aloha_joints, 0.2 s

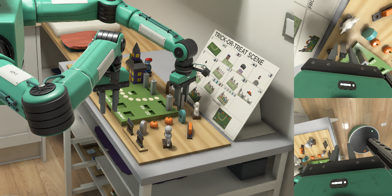R joints 105 65 -93 132 -79 93 -38, 419 -274 1007, 0 0 -100, -97 -26 -1, 27. L joints 91 11 -105 60 98 -77 -1, 727 49 856, 1 0 -100, -77 -64 -1, 36. Torso joints 583. Base. Camera 294 -1576 1709, 16 88 -45, 99 -16 5
[1.586, 0.191, -1.830, 1.055, 1.702, -1.352, -0.024, 0.33, 1.836, 1.139, -1.630, 2.301, -1.374, 1.627, -0.666, 0.25, 0.583, 0.000, 0.000, 0.000]

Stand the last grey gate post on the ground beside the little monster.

[1.587, 0.191, -1.830, 1.056, 1.703, -1.354, -0.023, 0.04, 1.836, 1.139, -1.630, 2.301, -1.374, 1.627, -0.666, 0.25, 0.583, 0.000, 0.000, 0.000]
